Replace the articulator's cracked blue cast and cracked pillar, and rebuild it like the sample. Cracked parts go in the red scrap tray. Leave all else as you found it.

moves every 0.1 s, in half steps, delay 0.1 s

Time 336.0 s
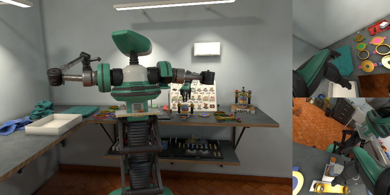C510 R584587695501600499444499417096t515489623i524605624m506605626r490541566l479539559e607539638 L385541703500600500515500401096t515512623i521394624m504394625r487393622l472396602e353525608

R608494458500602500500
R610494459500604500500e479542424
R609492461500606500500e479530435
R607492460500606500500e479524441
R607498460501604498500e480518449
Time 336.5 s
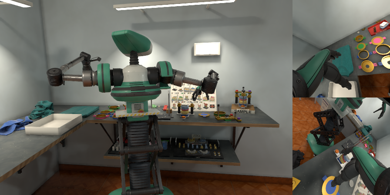C510 R611586686499600500400499492096t515488623i524605624m506605626r490541566l479539559e604549618 L385541702500600500515500401096t515512623i521394624m504394625r487393622l472396602e353525608

R607506460499602497500
R606520463499602497500
R603540465501600498500
R598560467501594498500e473542476
R592578471501586498500e472546484
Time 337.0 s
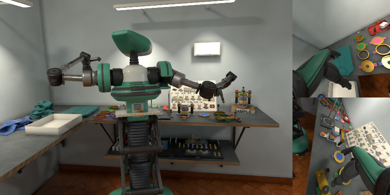C510 R638590676499600500432500573096t515488623i524605624m506605626r490541566l479539559e598555607 L385541702500600500515500401096t515512623i521394624m504394625r487393622l472396602e353525608

R576584477501574498500
R559582483499556497500
R537566489499536497500
R519544497499518497500
R508524501
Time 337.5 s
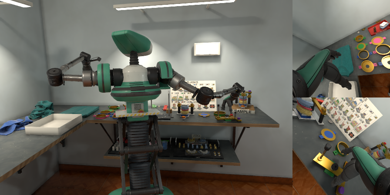C510 R656609670499600500484500599096t515488623i524605624m506605626r490541566l479539559e593564604 L385541702500600500515500401096t515512623i521394624m504394625r487393622l472396602e353526608

hold
R499502502501500498500
hold
hold
R502512501t500506501i500495501m500498500
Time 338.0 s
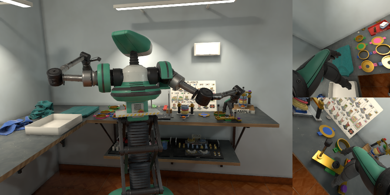C510 R657612670500600500487500599096t515488623i524605624m506605626r490541566l479539559e592565605 L385541702500600500515500401096t515512623i521394624m504394625r487393622l472396602e353526608

R502528501503502499500t500512501i500489501m500492500
R502544501503504499500t500514501i500486501m500489500
R500550500502504501500t500505500m500489500
R500542500t500504500i500496500m500496500
R500528500m500495500
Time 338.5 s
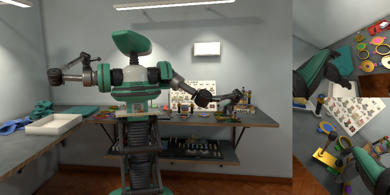C510 R657620670500600501489499599077t515501624i524592626m506595626r490541566l479539559e591568606 L385541702500600500515500401096t515512623i521394624m504394625r487393622l472396602e353526608

R500512500501500498500t500511500i500497500r500500499
Rt500501500i500499500m500498500r500499500
Rt500510500i500496500m500496499r500500499
R500502500t500498500i500501500m500499500r500499500
hold
Rt500504500i500497500m500496500
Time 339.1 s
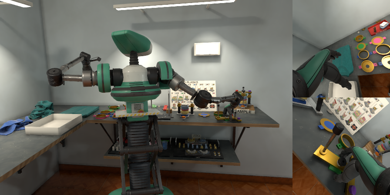C510 R657623670500600501489499599067t515506624i524588626m506589625r490540566l479539559e591569606 L385541702500600500515500401096t515512623i521394624m504394625r487393622l472396602e353526608

Rt500510500i500490500m500489500
Rt500512500i500490500m500488500
Rt501512500i500489500m500489500
Rt501504500i500499500m500501500
Rt501514499i499494499m500494498r500501499l500500499
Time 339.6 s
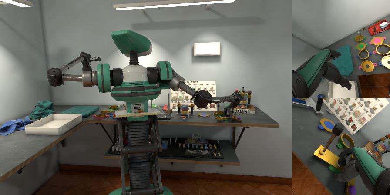C510 R657623670500600501489499599055t514510624i524580626m506580626r490540566l479539559e591569606 L385541702500600500515500401096t515512623i521394624m504394625r487393622l472396602e353526608

Rt502530495i499488498m500487496r500500497l500500497
Rt504541489i498481496m499480494
Rr500500497l501501497
Rt504542488i498479496m499479494r500500497l501501498
Rl501501498
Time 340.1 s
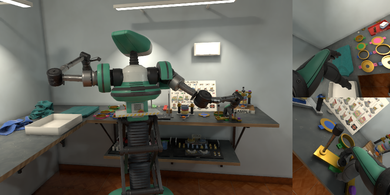C510 R657623670500600501489499599052t514512624i523579625m506579625r490540563l478540556e591569606 L385541702500600500515500401096t515512623i521394624m504394625r487393622l472396602e353526608

Rt504541488r500500497l500500498
Rm500479494l500500498
hold
Rr500501498l500501498
R500500500
R500492500
R500480500r500501498l500501499
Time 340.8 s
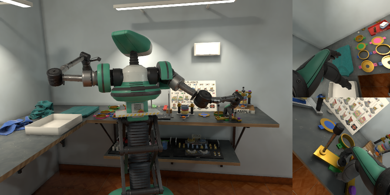C510 R657623670500600501489499599051t515513624i523579625m506579625r490541558l478541552e591569606 L385541702500600500515500401096t515512623i521394624m504394625r487393622l472396602e353526608

R500458500
R500438500
R497424501t503541488r500502499
R497416501e510472487
R498414499e510470487
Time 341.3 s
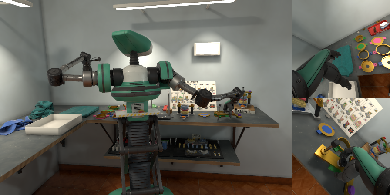C510 R657613670500600501489499599051t515513624i524579625m506580625r490542556l478542551e591566604 L385541702500600500515500401096t515512623i521394624m504394625r487393622l472396602e353526608

R496418500500498500500e512472492
R480428507500492500500e508480492
R457436519500482500500
R427452531498468499500
R401466541498458499500
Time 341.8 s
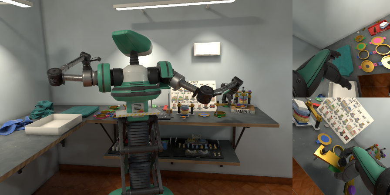C510 R653594672500600502483498599051t514513624i524579625m506580625r490543556l478542551e593561602 L385541702499600500515500401096t515512623i521394624m504394625r487393622l472396602e353525608

R381476546498450499500
R374480550497446501500e498502499
R370480553499444502500e506496507
R369482554499444502500
R370484553500444500500
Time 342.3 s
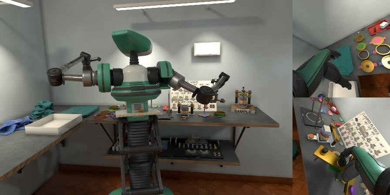C510 R625588683501600500444500583051t514513624i524579625m506580625r490543556l478542551e592561601 L385541702500600500515500401096t515512623i521394624m504394625r487393622l472396602e353525608

R372488553500444500500
R372492553501444503500
R374496554501446503500e529484546
R388500547501452503500
R407506537501460503500
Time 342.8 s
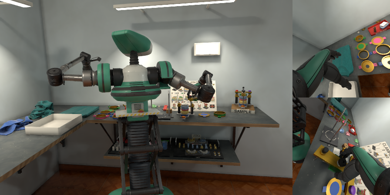C510 R592586696501600500412500548051t514513624i524579625m506580625r490543556l478542551e597560610 L385541703500600500515500401096t515512623i521394624m504394625r487393622l472396602e353525608

R437510526502474501500
R465510516502486501500
R487506505
hold
hold
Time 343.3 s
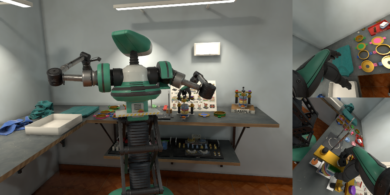C510 R578589701500600500404500528051t514513624i524579625m507580625r490543556l478542551e601557617 L385541703500600500515500401096t515512623i521394624m504394625r487393622l472396602e353525608

hold
R500496500504500500500
R500498500509502499500
R500502500509504499500
R498506499
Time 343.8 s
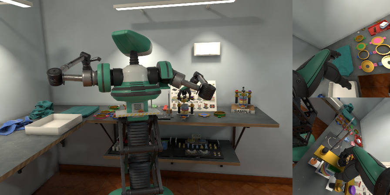C510 R578589701500600504404499529051t514513624i524579625m507580625r490543556l478542551e600558616 L385541703500600500515500401096t515512623i521394624m504394625r487393622l472396602e353525608

R500508500503500499500
R500510500
R500510500
R498508499
R498508499
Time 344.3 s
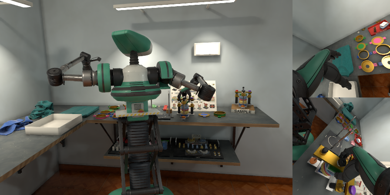C510 R578592702501600506404499529051t514513624i524579625m507580625r490543556l478542551e599560614 L385541703500600500515500401096t515512623i521394624m504394625r487393622l472396602e353525608

R500508500
R500508500
R500506500
R500506500
R500504500
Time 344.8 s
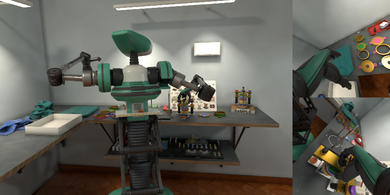C510 R578595702500600506404499529051t514513624i524579625m507580625r490543556l478542551e598560614 L385541703500600500515500401096t515512623i521394624m504394625r487393622l472396602e353525608

R498504499
R498504499e502494496
hold
R500500500
hold
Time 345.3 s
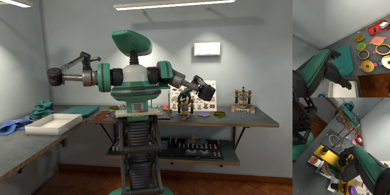C510 R578596701501600506404499529051t515513624i524579625m506579625r490543556l478542551e599559613 L385541702500600500515500401096t515512623i521394624m504394625r487393622l472396602e353525608

hold
Rt501522497i499489499m499489498
Rt501500500i500499500m500499500
Rt500499500i500501500m500501500
Rt500499500i500502500m500502500
Rt500499500i500502500m500502500
R502498501t500498500i500503500m500503500
R500490500t500492499i500508500m500508500r500498504l501498502
R500478500t500490500i500512500m500512500l500499503
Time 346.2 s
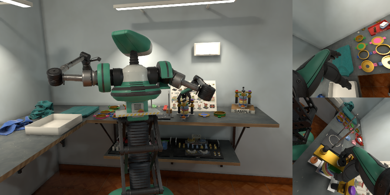C510 R578596702501600506404499529058t515509625i524582626m506582626r490543556l478542551e599559613 L385541702500600500515500401096t515512623i521394624m504394625r487393622l472396602e353525608

R501460498t500487500i500516500m500516500r500498507l501498505
R501442498t500490500l500499503
R500426500t500495500i500505500m500505500r500499504
R500418500l500500502
R500422500i500499500r500500502e514482519
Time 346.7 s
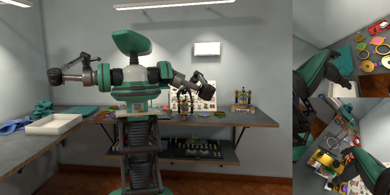C510 R578585702501600506404499529091t515494624i524600626m506600626r490540563l478540556e600559615 L385541702500600500515500401096t515512623i521394624m504394625r487393622l472396602e353525608

R500432500r500500502
R501450498l500500502
R501466498
R500484500
Rl501499501
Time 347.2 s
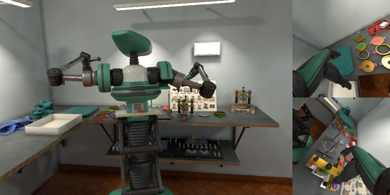C510 R578569701500600506404499529090t515494624i524599626m506599626r490540566l478540559e602555620 L385541702500600500515500401096t515512623i521394624m504394625r487393622l472396602e353525608

hold
hold
hold
hold
hold
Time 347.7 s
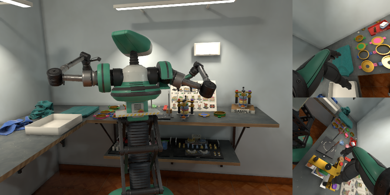C510 R578569702500600506404499529090t515494624i524599626m506599626r490540566l479539560e602555620 L385541702500600500515500401096t515512623i521394624m504394625r487393622l472396602e353525608

hold
hold
hold
hold
hold
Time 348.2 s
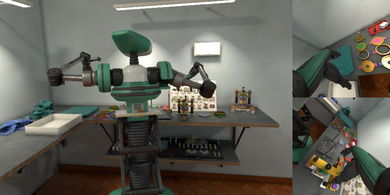C510 R578569702500600506404499529090t515494624i524599626m506599626r490540566l479539560e602555620 L385541702500600500515500401096t515512623i521394624m504394625r487393622l472396602e353525608

done
